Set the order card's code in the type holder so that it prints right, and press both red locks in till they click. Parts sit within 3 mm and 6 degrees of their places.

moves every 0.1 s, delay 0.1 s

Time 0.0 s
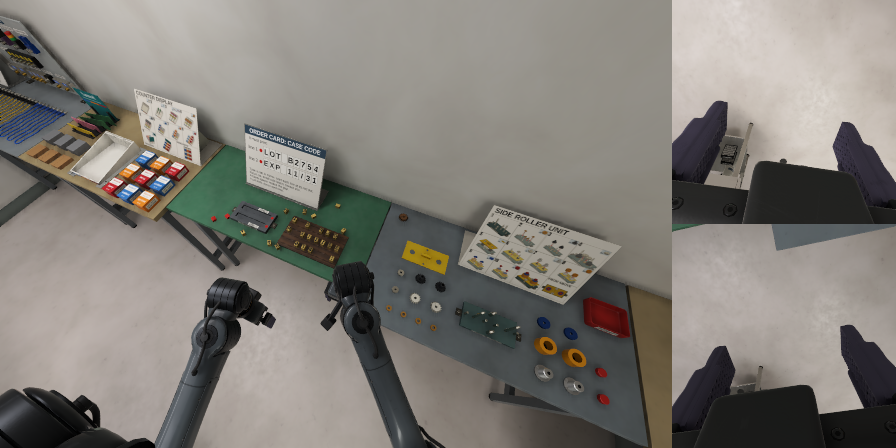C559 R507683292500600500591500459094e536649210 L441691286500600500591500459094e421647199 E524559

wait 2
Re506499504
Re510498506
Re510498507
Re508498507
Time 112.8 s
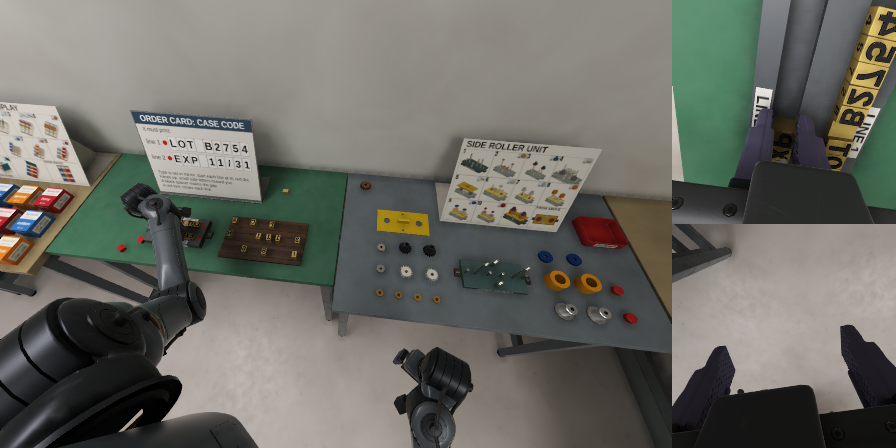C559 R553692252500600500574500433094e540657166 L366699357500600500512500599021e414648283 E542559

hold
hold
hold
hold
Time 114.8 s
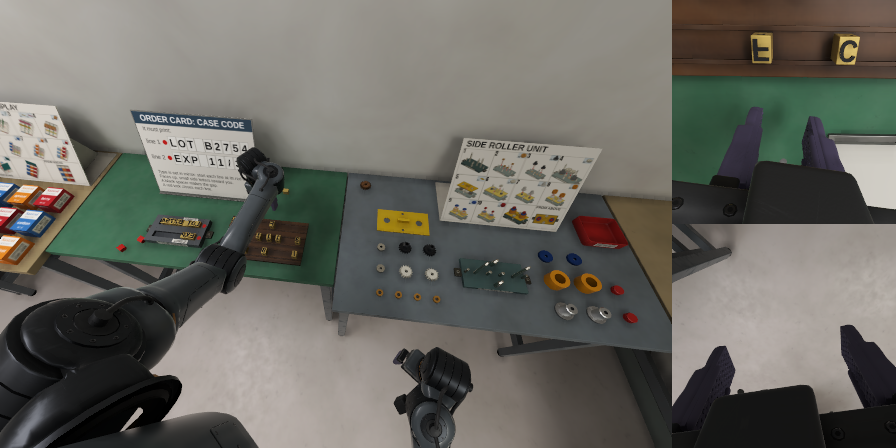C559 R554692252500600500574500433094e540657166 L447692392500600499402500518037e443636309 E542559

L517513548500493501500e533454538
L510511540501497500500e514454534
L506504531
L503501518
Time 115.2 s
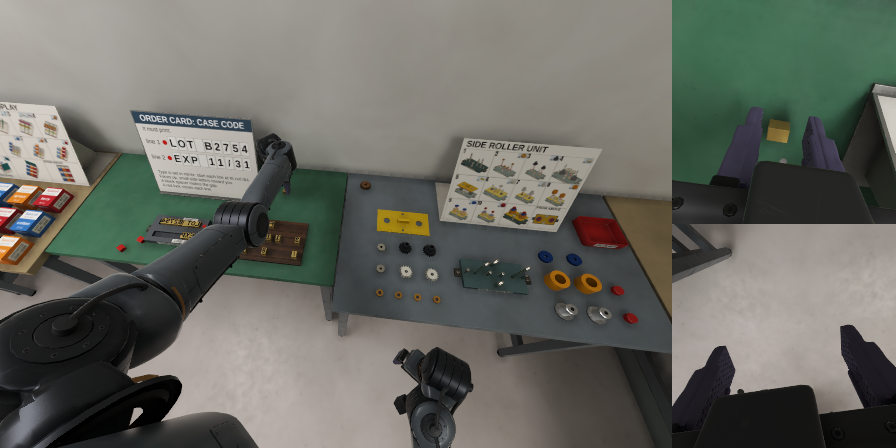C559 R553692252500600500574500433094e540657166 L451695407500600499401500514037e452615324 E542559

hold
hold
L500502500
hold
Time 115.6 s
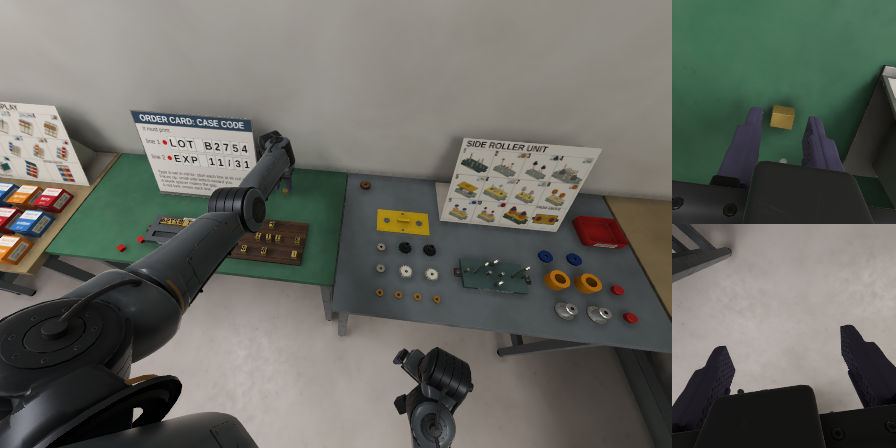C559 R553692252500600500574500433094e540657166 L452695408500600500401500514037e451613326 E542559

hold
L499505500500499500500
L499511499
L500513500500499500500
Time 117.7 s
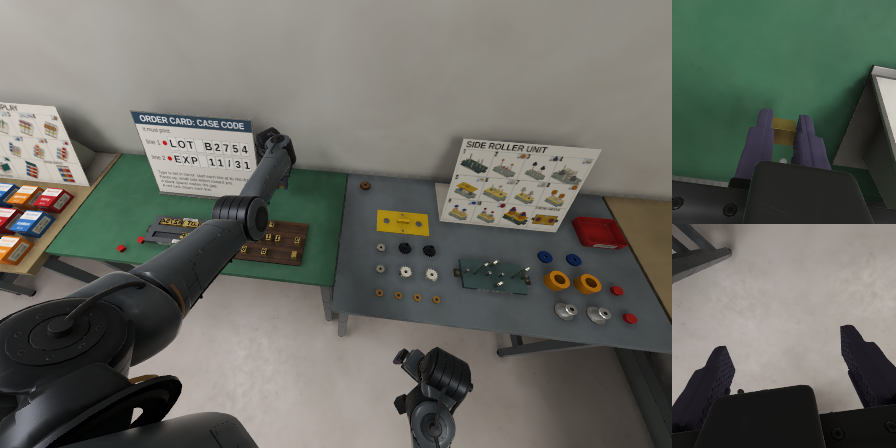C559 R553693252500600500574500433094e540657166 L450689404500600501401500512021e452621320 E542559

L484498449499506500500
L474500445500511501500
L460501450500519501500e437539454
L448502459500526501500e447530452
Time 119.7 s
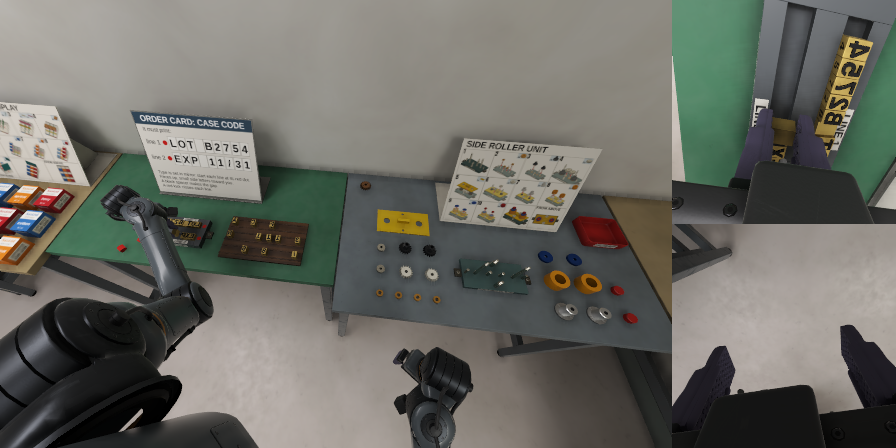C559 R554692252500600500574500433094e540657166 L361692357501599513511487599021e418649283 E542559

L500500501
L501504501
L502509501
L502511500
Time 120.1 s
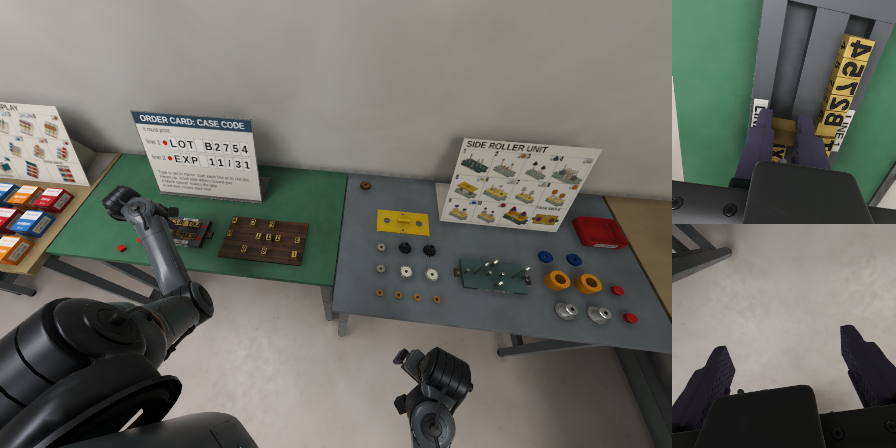C559 R553692252500600500574500433094e540657166 L361694357502599512511488599021e418649283 E542559

L501508500
L501504499
L500502499
L500502499497500500500
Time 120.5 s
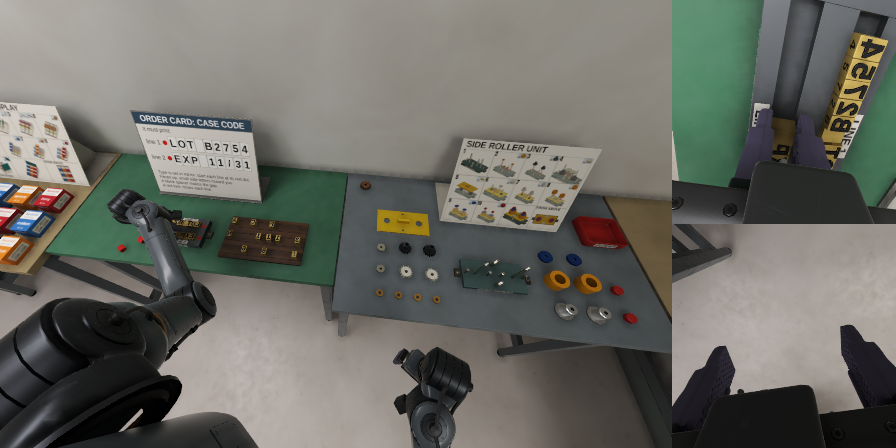C559 R554692252500600500574500433094e540657166 L362697357502599512511488599021e419649283 E542559

L501503500493500501500
L500503501492500501500
L500504501493500501500
L501504501495500500500
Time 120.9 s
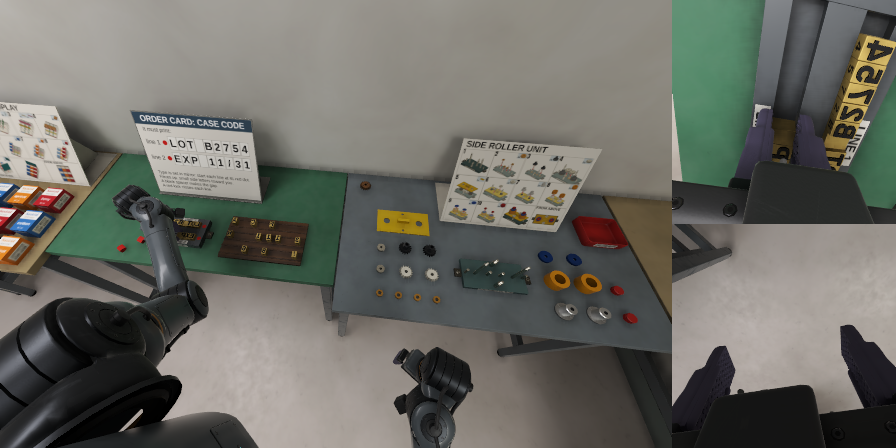C559 R553692252500600500574500433094e540657166 L362698357500600502511498599021e414648284 E542559

L501503500498500500500
hold
L500501500
hold
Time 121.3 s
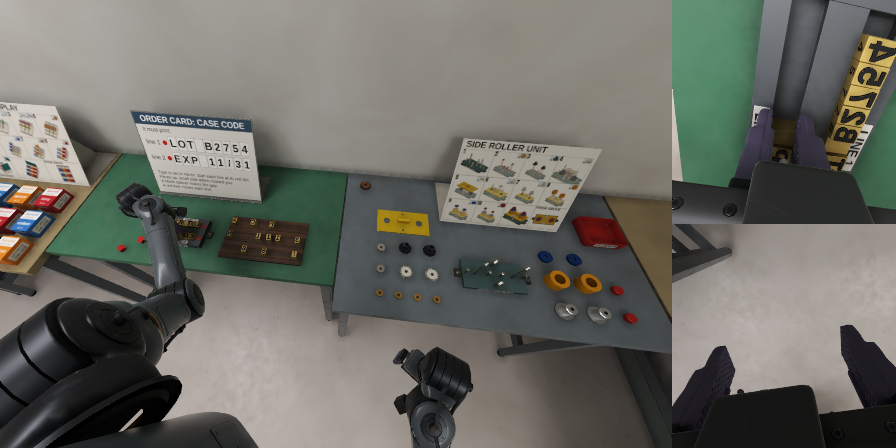C559 R553693252500600500574500433094e540657166 L362699357500600500511500599021e413647285 E542559

hold
L500501500500500500516
hold
hold
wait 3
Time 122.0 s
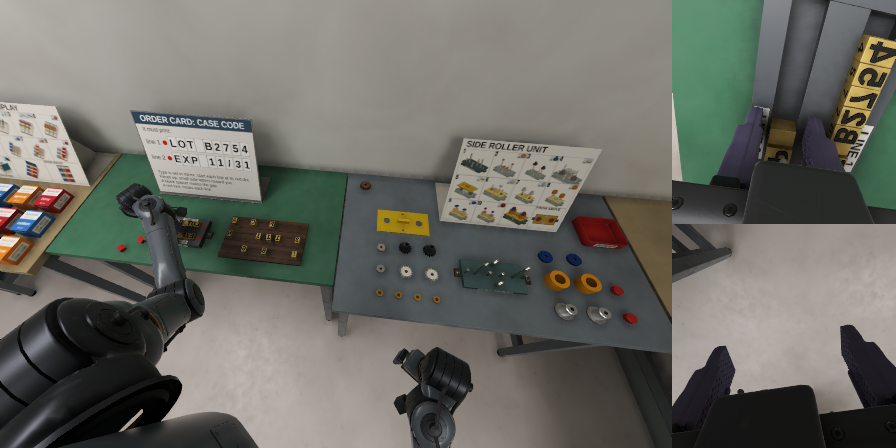C559 R553692252500600500574500433094e540657166 L362699357500600500511500599037e413647285 E542559

L503496500
L510487500
L521482500
L536485500
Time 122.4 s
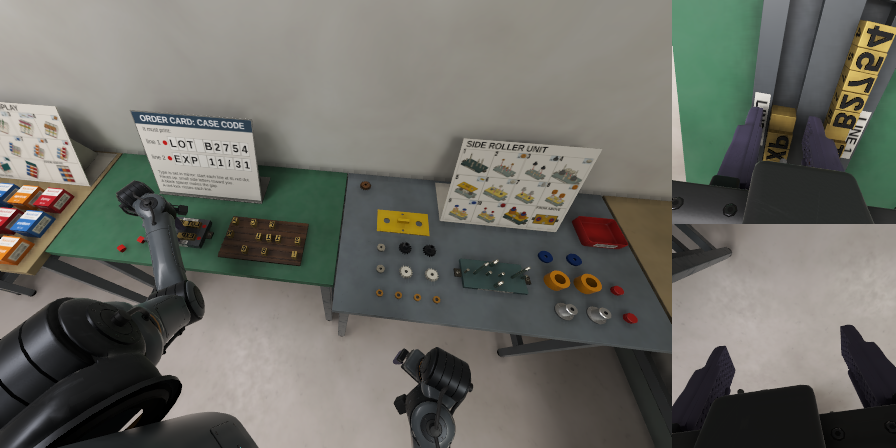C559 R553692252500600500574500433094e540657166 L367694357500600500511500599037e414648282 E542559

L550492499
L557497499500499500500
L559500499
L559500499
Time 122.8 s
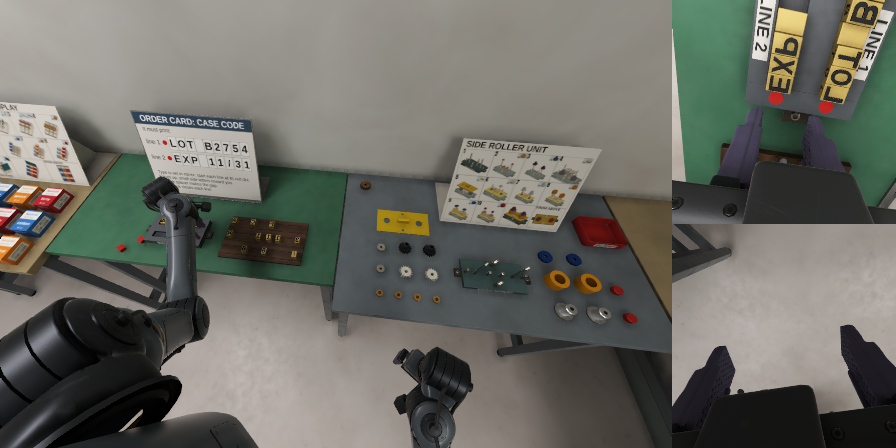C559 R553692252500600500574500433094e540657166 L390692357500600500510500599037e418652275 E542559

L559500500
L560501500500499499500
L558502499
L555502499
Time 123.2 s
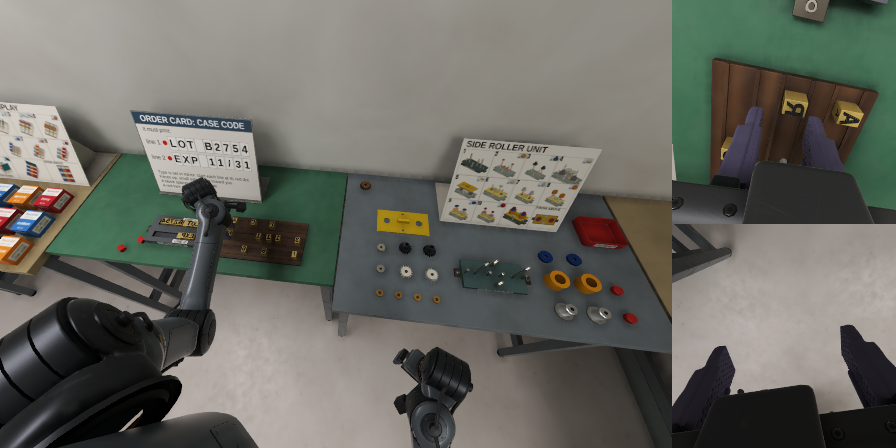C559 R554692252500600500574500433094e540657166 L416693357500600500509500600037e422654271 E542559

L547501500
L533500500
L518499500
L507500500
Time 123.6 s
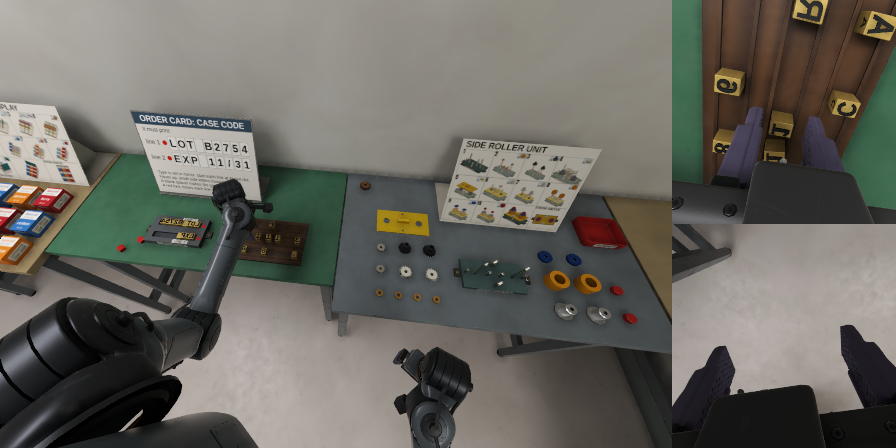C559 R553692252500600500574500433094e540657166 L431693356500600500509500600037e424654271 E542559

hold
L500500500
hold
L500502500
L500506500
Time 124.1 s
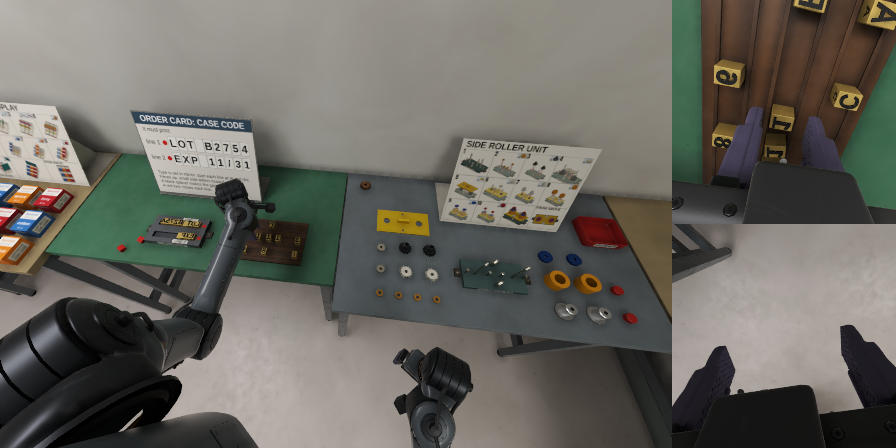C559 R553692252500600500574500433094e540657166 L432693357500600500509500600037e424654271 E542559

L500510500
L500513500
L500512500
L500508500
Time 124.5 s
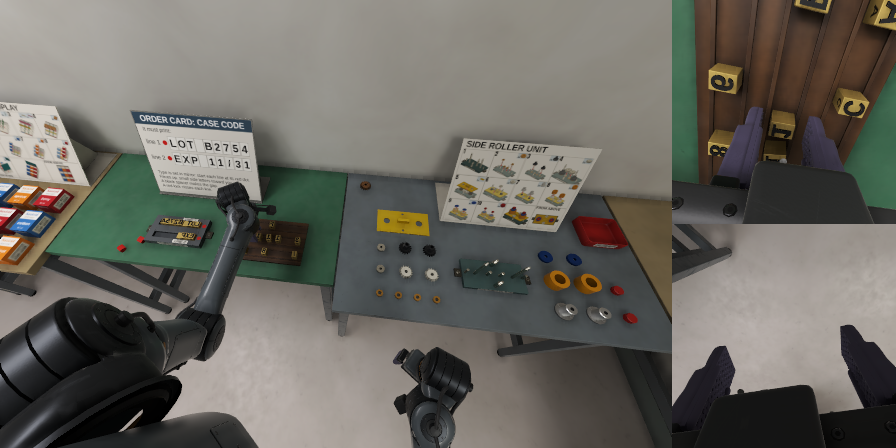C559 R553692252500600500574500433094e540657166 L432698357500600500509500600037e427655270 E542559

L500504500500500500463
hold
hold
L500500500
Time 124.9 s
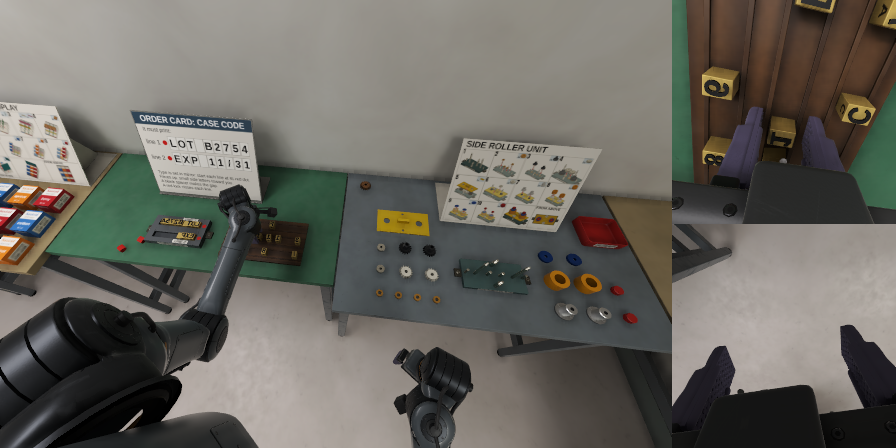C559 R553692252500600500574500433094e540657166 L432699357500600500509500600031e428655270 E542559

hold
hold
L498497500
L494488500
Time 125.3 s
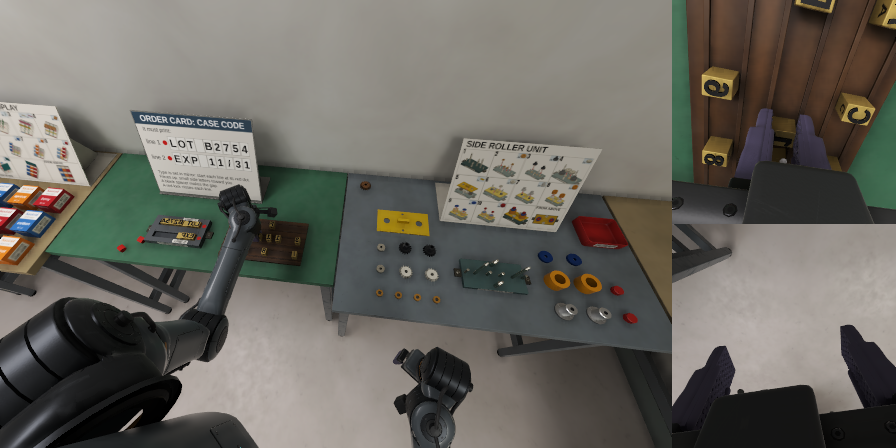C559 R554692252500600500574500433094e540657166 L432699356500600500509500600021e427655270 E542559

L483479501501500500500
L466476501
L451479501502500500500
L441489501503500500500
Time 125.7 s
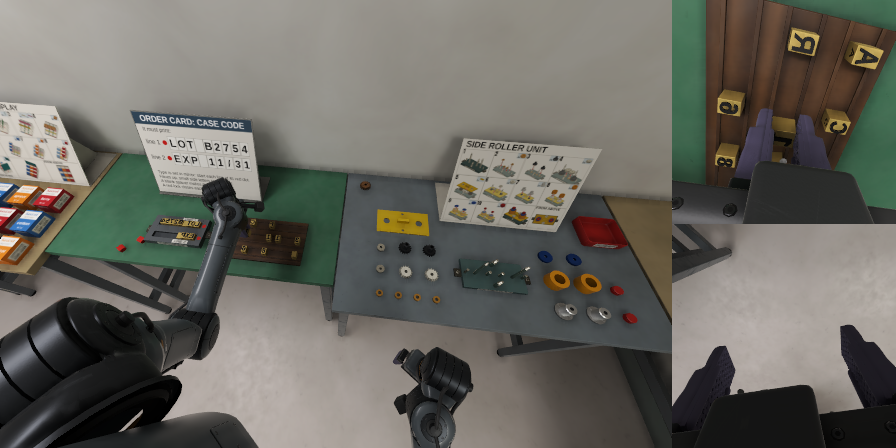C559 R553692252500600500574500433094e540657166 L415689357501600503509497600021e422654271 E542559

L436497501503501500500
L435500501503501500500
L434502501503500500500
L434506501503500500500
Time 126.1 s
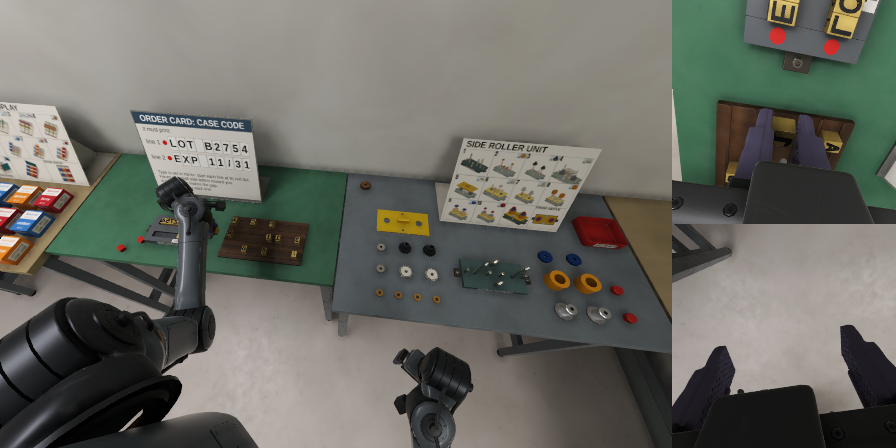C559 R553692252500600500574500433094e540657166 L390689357502600507510493599021e421653274 E542559

L434508502503501501500
L437506502503501501500
L445504501503500500500
L461502501502500500500
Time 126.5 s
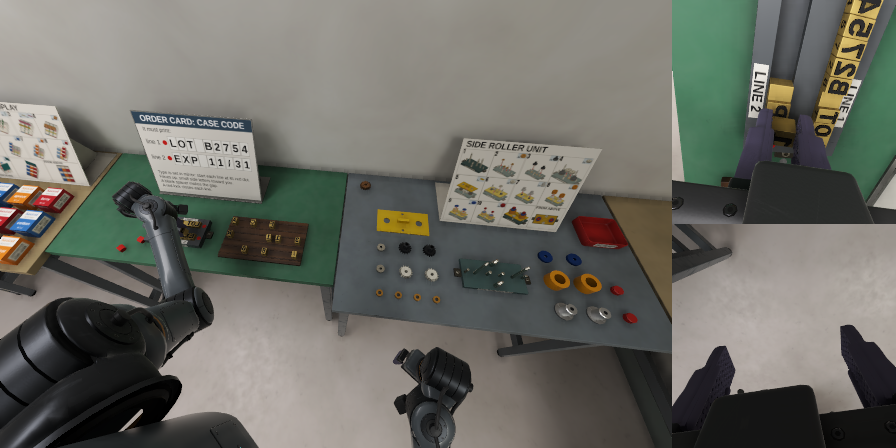C559 R553692252500600500574500433094e540657166 L363692357502599511511489599021e417649283 E542559

L477500501
L490500501
hold
hold
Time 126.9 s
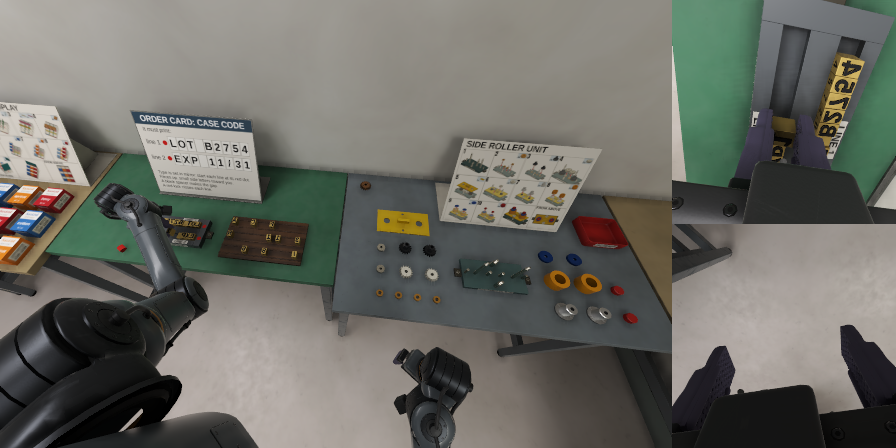C559 R553692252500600500574500433094e540657166 L357692357502599512511488599021e415647286 E542559

L502506500
L502511500
L502511500
L501508500
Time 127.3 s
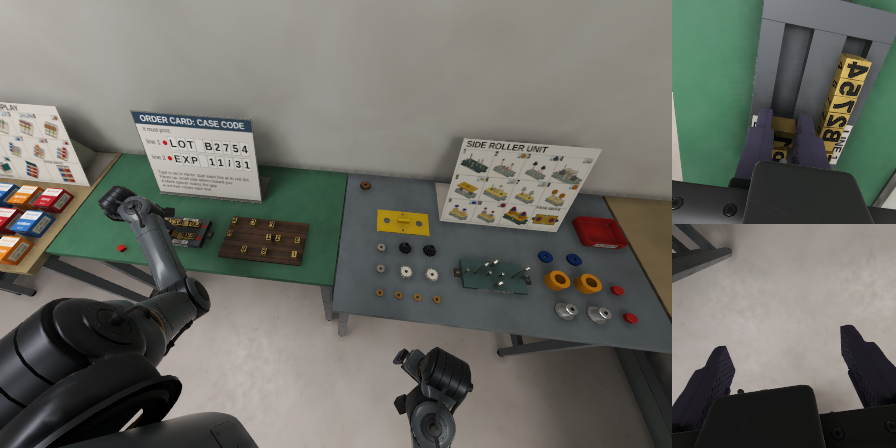C559 R554692252500600500574500433094e540657166 L358696357502599512511488599021e416648286 E542559

L500504499
L500502498
L501502499497500501500
L501504500493500501500
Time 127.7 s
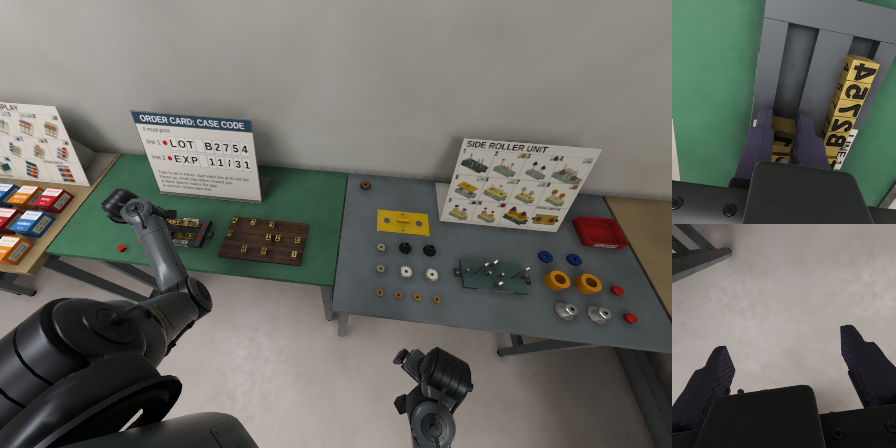C559 R554692252500600500574500433094e540657166 L358697357501599510511490599021e416648285 E542559

L500504501492500501500
L500504501493500501500
L501503501
L501502501499500500500
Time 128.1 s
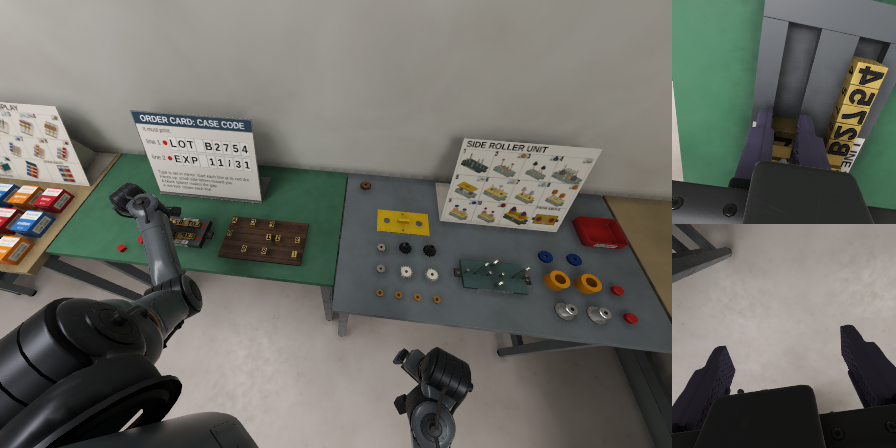C559 R553692252500600500574500433094e540657166 L358699357500600500511500599021e412646287 E542559

hold
hold
L501502500500500500516
hold
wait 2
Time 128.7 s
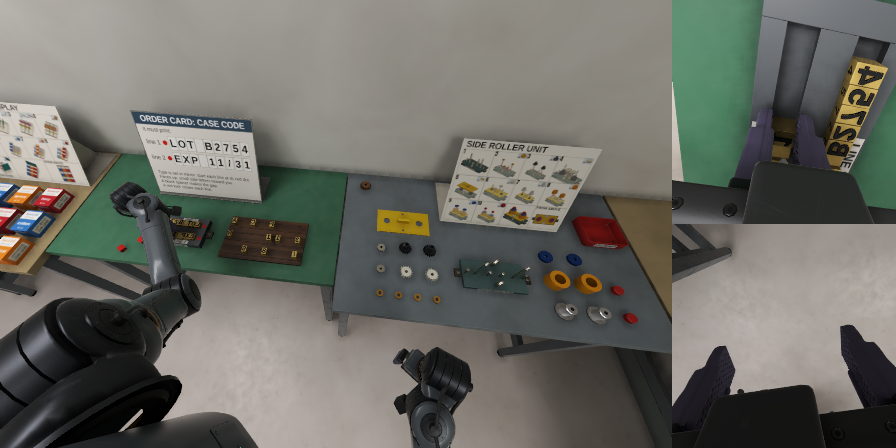C559 R553693252500600500574500433094e540657166 L358699358500600500511500599031e412646287 E542559

hold
L499500500
L505494500
L515482499
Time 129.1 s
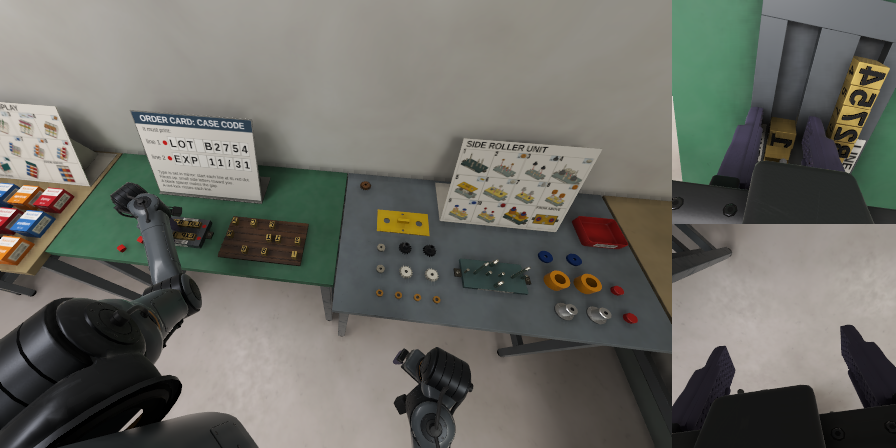C559 R553692252500600500574500433094e540657166 L359698358500600500511500599037e412646286 E542559

L531480499500498500500
L548488498500497500500
L562496498500497500500
L568500497500497499500
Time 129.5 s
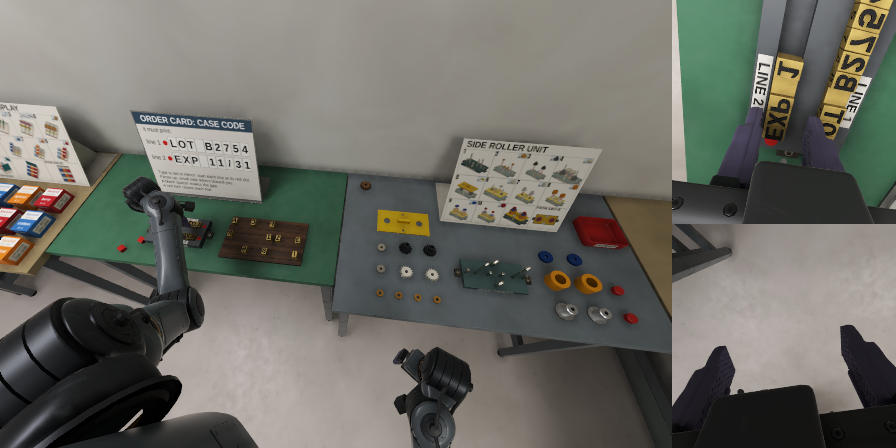C559 R554692252500600500574500433094e540657166 L378692357500600500508500600037e416650278 E542559

L568500498500497499500
L568500498499497500500
L569501498499497500500
L568502499500496499500
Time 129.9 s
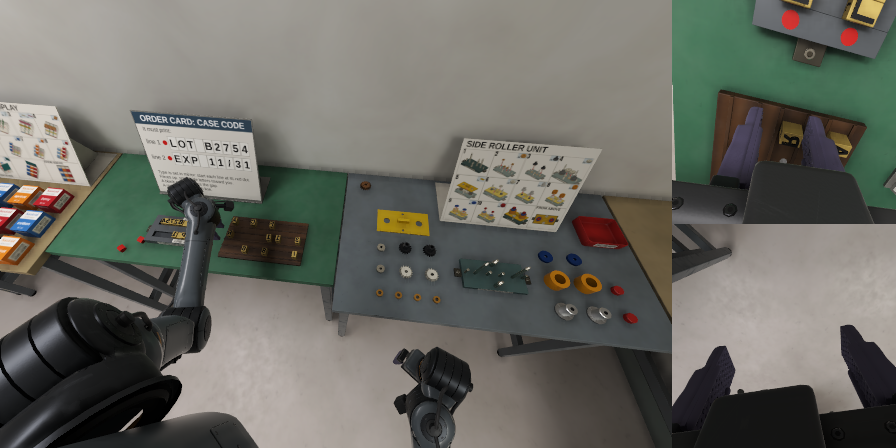C559 R553692252500600500574500433094e540657166 L408692356499600500503500600037e419653271 E542559

L567502499500496499500
L566501498500497499500
L554500499500498500500
L538500499500498500500
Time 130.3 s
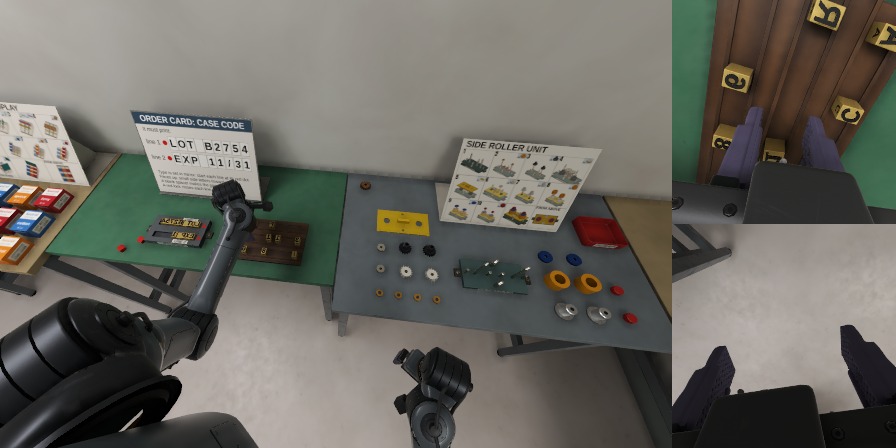C559 R554692252500600500574500433094e540657166 L436693355500600500499500600037e423654272 E542559

L520500500
L508500500
hold
hold
